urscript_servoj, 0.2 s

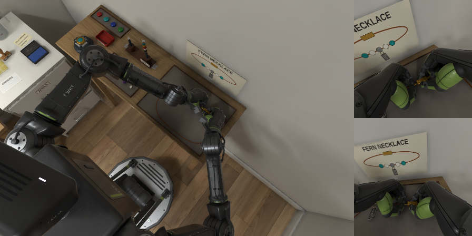R joints 37 36 -46 103 31 -49 82, 562 -77 919, 18 69 -70, 97 -25 0, 0, tips 13 40 123, 15 60 126, 7 46 63, -10 43 56, -22 42 51. L joints 94 13 -118 84 54 -40 99, 568 -49 902, -3 -32 -95, -100 6 1, 0, tips 15 -40 106, 19 -52 108, 7 -45 63, -10 -43 56, -22 -42 51. Torso joints 443. Base. Camera 244 -186 1795, 23 20 -95, 65 -76 -1
servoj([0.6387, 0.6204, -0.8108, 1.7967, 0.5436, -0.8630, 1.4288]) # right
rq_move(255) # right
set_thumb([0.013, 0.040, 0.123]) # right
set_index([0.015, 0.060, 0.126]) # right
set_middle([0.007, 0.046, 0.063]) # right
set_ring([-0.010, 0.043, 0.056]) # right
set_little([-0.022, 0.042, 0.051]) # right
servoj([1.6346, 0.2245, -2.0553, 1.4648, 0.9494, -0.6908, 1.7324]) # left
rq_move(255) # left
set_thumb([0.015, -0.040, 0.106]) # left
set_index([0.019, -0.052, 0.108]) # left
set_middle([0.007, -0.045, 0.063]) # left
set_ring([-0.010, -0.043, 0.056]) # left
set_little([-0.022, -0.042, 0.051]) # left
set_torso([0.443])
set_base([0.000, 0.000, 0.0000])

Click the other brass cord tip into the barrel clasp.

servoj([0.6442, 0.6173, -0.8234, 1.7768, 0.5682, -0.8333, 1.3998]) # right
set_thumb([0.023, 0.078, 0.101]) # right
set_index([0.027, 0.012, 0.095]) # right
set_middle([0.007, 0.045, 0.063]) # right
set_little([-0.022, 0.042, 0.050]) # right
servoj([1.5796, 0.2626, -2.0001, 1.4643, 0.9227, -0.6347, 1.7025]) # left
set_thumb([0.022, -0.062, 0.089]) # left
set_index([0.024, -0.031, 0.089]) # left
set_torso([0.444])
set_base([0.000, 0.000, -0.0001])
